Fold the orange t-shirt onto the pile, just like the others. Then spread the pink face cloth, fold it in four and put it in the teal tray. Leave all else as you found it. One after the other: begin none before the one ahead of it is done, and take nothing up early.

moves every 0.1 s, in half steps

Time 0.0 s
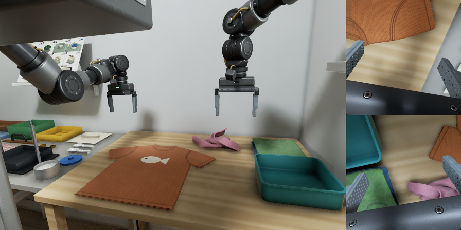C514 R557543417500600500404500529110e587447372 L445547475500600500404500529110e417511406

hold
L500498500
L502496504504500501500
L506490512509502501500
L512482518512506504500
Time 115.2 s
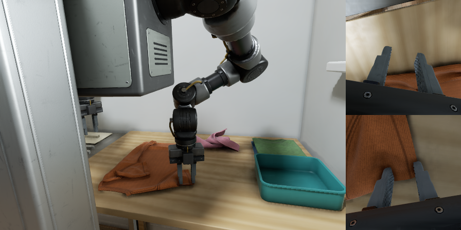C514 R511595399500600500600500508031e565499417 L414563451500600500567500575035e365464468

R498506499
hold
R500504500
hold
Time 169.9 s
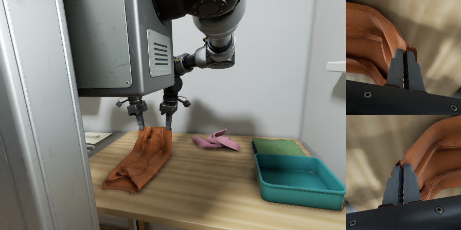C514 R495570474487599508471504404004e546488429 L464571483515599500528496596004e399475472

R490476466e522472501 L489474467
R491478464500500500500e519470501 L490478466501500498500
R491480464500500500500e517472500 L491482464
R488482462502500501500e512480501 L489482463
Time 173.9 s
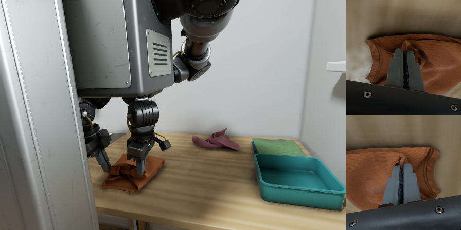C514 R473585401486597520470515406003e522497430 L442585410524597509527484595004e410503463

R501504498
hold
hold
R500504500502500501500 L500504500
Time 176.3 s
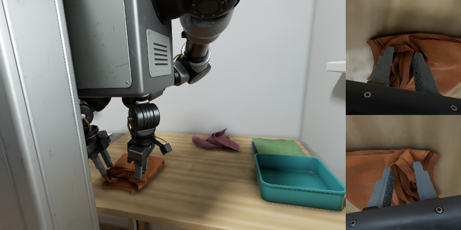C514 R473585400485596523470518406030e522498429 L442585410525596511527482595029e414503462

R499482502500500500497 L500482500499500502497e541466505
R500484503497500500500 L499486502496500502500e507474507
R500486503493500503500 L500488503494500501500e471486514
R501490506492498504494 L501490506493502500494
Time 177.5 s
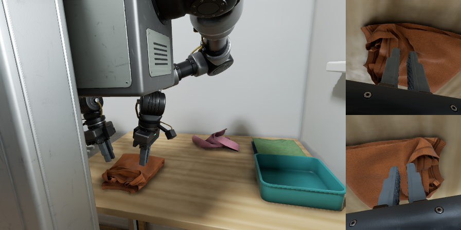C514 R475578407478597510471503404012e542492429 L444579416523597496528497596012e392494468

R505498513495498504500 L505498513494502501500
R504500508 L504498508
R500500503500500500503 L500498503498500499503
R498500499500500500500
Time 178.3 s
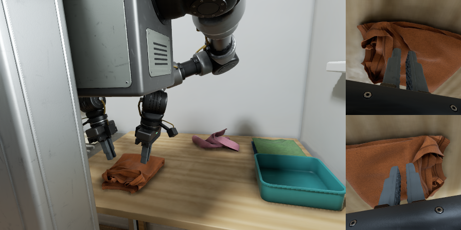C514 R476578409477597507472500404010e546492428 L445578418523597493529500596009e389493468

hold
hold
hold
R497504500500500503500 L504506498
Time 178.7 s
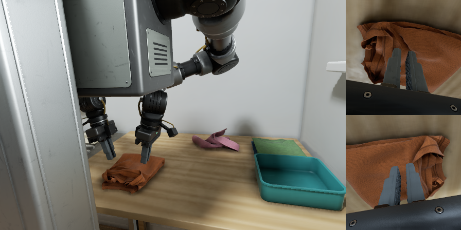C514 R476578409477597507472500404010e546492428 L444578418523597493529500596009e389493468

R495508504500500503503 L508510499500500497503
R494512505500502503500 L510512500501498496503
R489512505502500504497e505510496 L507514500501498496503
R490514503502500504500 L507514500498500496497
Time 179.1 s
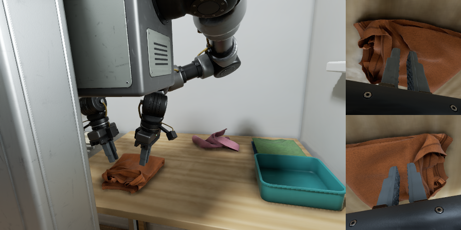C514 R474581410474596508471500404013e547495426 L446581418526596493528499596012e387496467

R492516504501500506487 L508514499498500496488
R493516503501500506500 L508516499499500494500
R494516501503500507500 L508518499499500494500
R497516500 L503518500499500494500
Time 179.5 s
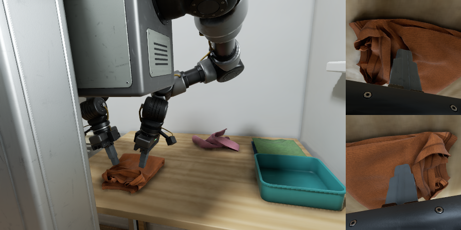C514 R472584411470595509471500404000e550499424 L448585418529595492528500596000e383500465

R497516500500500503500 L501516498
R498516499500500503500 L500514497
R500516497 L500514497
R500512497 L500514497
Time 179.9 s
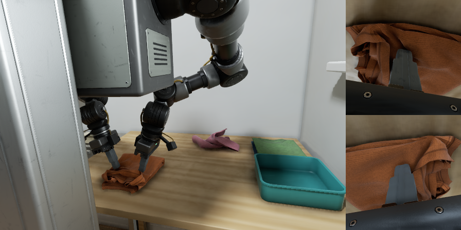C514 R472588410469595509471500404000e552503421 L448588418530595491528499596000e380504463

R498510496 L499512494
R497506490 L497506493
R496502488 L495502489498500499500
R496500488 L496500488
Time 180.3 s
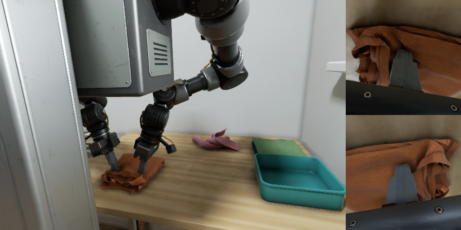C514 R471589409469594509471500404000e551505420 L448590416531595491528500596000e379506462

R496500488 L498500486
R496500488 L498500486
R496500488 L496500488
R496500488 L496498488
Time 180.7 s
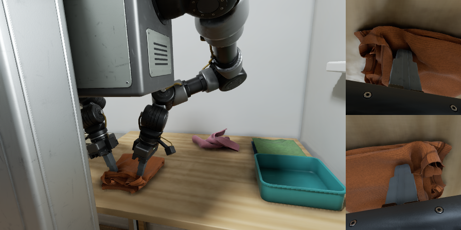C514 R471589406469594509471500404000e550506420 L447590413531595491528500596000e379507461

R496498488 L496498488
R496498488 L496500488
R496498488 L496500488
R496498488 L496498488
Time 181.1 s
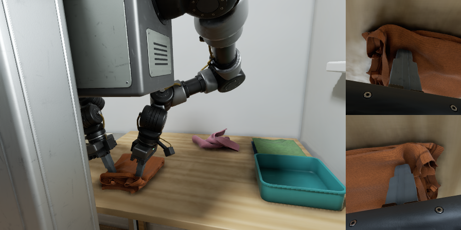C514 R470589403469594509471500404000e549507420 L446590411531595491528500596000e379508460

R496498488 L496496488
R495498487 L496496488
R495498487 L496498488
R496498488 L496500488
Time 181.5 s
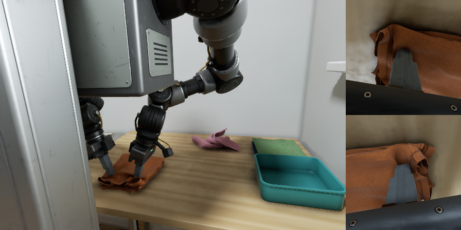C514 R469589401468594509471500404000e547508420 L445589408531595491528500596000e380509460

R498500489e489498505 L496500488
R496500488 L496500488
R496500488 L496500488
R496500488 L498502486
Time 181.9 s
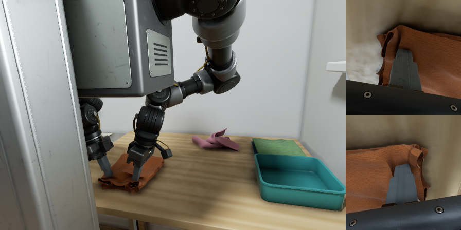C514 R468589398469594509471500404000e545508421 L445589405531595491528500596000e381511459

R496502488 L498502486
R496502488 L496502488
R496504488 L495502489
R496506488 L496506488
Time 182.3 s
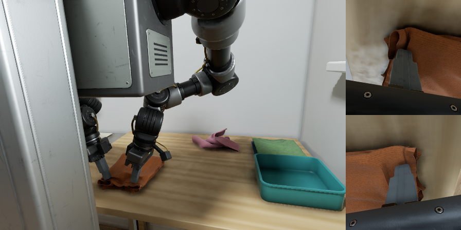C514 R467589395469594509471500404000e543510421 L444589403531595491528500596000e381512458

R497508490 L496508488
R497508493 L497510493
R499510494 L500510497
R500512497 L500510497
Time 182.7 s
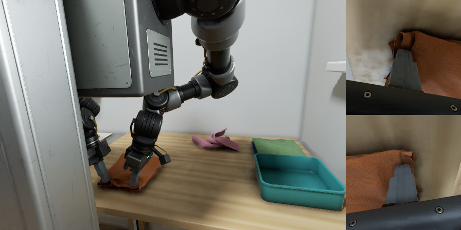C514 R467591394469594509471500404000e543512419 L443591401531595491528500596000e380515457

R501512498 L498512499
R500508500 L500508500
R500502500
R500492500 L500492500
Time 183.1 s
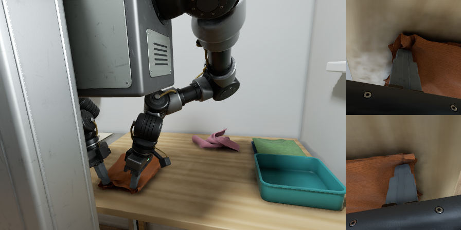C514 R467593394469594509471500404000e544513418 L443593401531595491528500596000e378516455

R502482501 L500484500
R500476503 L500478500e526478519
R500474500 L500474500e532474520
R500474503 L503474502e532476518
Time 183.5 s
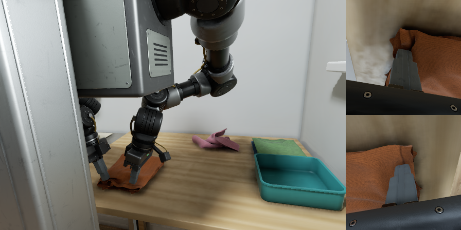C514 R467588394469594509471500404000e542510421 L443588401531595491528500596000e383512459

R500476503500500497510 L502476504502500501510e533476519
R504478508500500497506 L501478508502500504506e539472521
R506478512498500496508 L500478514501500506508
R511480515499500494500 L499478519501500506500
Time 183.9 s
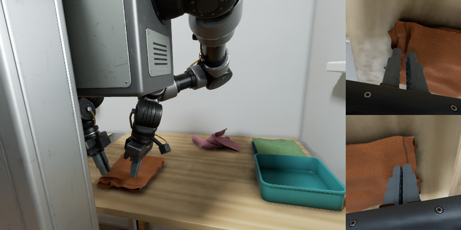C514 R468583396470595509471500404005e539503425 L443583403529595492528500596009e391506463

R513480519499500494500 L500480524501500506500
R513482524498500496500 L500482527501500506500
R516484526498500496503 L501486530502500504503
R518488527498500496500 L502488531502500504500
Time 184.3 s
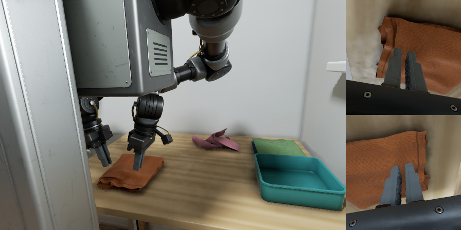C514 R471579400474596508471500404008e540497428 L443579409526596493528500596008e394498467

R518490527501500496500 L502490531
R515494523500500497500 L500492527500500503500
R512494521500500497500 L500494524500500503500
R507496515 L501496516500500503500
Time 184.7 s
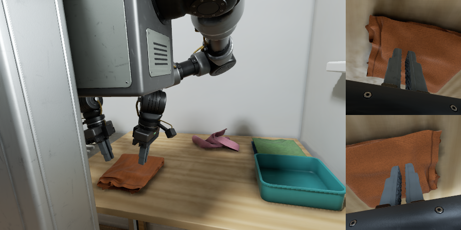C514 R474577406476597507471500404008e544493428 L444577415524597493528500596008e392493468

R502498504498500499505 L501498506502500501505
L500500500500500500500
hold
R500500500502500501497
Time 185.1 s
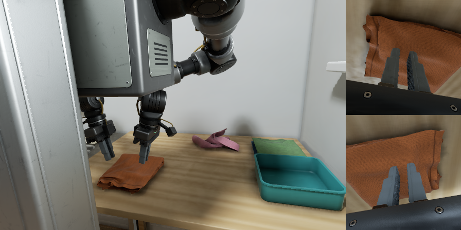C514 R475577406477597507471500404013e544492428 L444577416523597493528500596013e392492469

L500500500500500500497
R501500498500500500500
hold
hold
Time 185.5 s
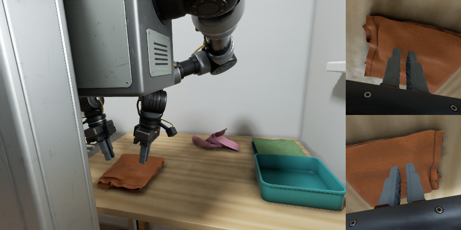C514 R475577406476597507471500404010e544492428 L444577416523597493528500596010e392492469

hold
R504498501500498497504 L503500510497500500503
R512494501500498497503 L508500520496500502506
R514492500500496497500 L508498527493500503500
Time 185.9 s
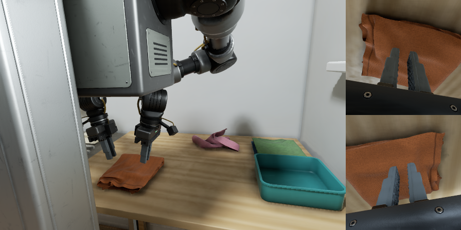C514 R476576406478597507472500404014e544491428 L445577419522597491528502596016e390491469

R516492502500496497500 L510498527492500504505
R516492502500496497500 L512498528492500504500
R519492501500494497503e506480502 L514498529492502501504
R520490499501494496500 L514498529492500501500
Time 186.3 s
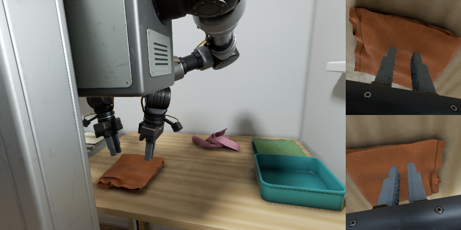C514 R480574407480598506476501403016e546488429 L447577425520597485529509595023e388488470

R520488499499494494505 L514498529490500503505
R522490501498494496500 L516498529489500505500e509484504
R522490503500494497500 L518498527489500505504e514482505
R524488500501494496500 L519498526490500503500
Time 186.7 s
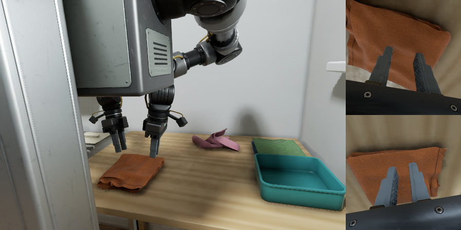C514 R485572407482598504481501402018e549484429 L451577431517596477528518594032e389485471

R524488500499494494505 L520498524490500503505
R523488502499494494500 L518498523489502505500
R523488502499494494500 L518500520489502505505
R526488501499494494500 L520500517489500505500
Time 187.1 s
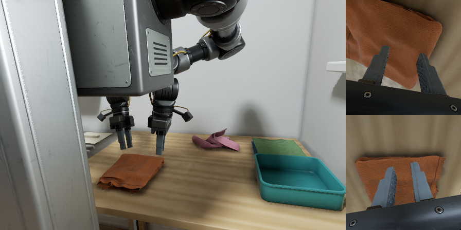C514 R490569407486599503486501401023e551480429 L455576436513594469528526592042e392483471

R526486501499492494504 L520500514489500505505
R524486500499492494500 L519498511489500505500
R523488502501494496500 L517498510489500505505
R525488503501494496500 L520500507490500503500
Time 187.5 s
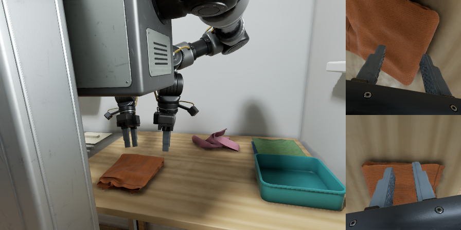C514 R496566408490599502491502400027e554475429 L459576439510592461527535590052e398483471

R524488500499494494505 L522502503493500503505
R524488500499492494500 L524508500496500502500
R523488502499492494500 L528514498499500502504
R523488502498494496500 L530520496500500500500
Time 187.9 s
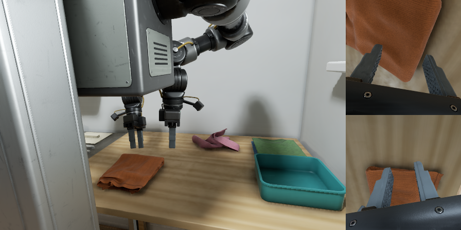C514 R501564408494600501497501400032e557471428 L465578439509591459527538589061e404485470

R523488502500494497504 L527522497501500498504
R522488501501494496500 L520524497
R520488499499496494500 L511522498
R519490501498496496500 L506522499
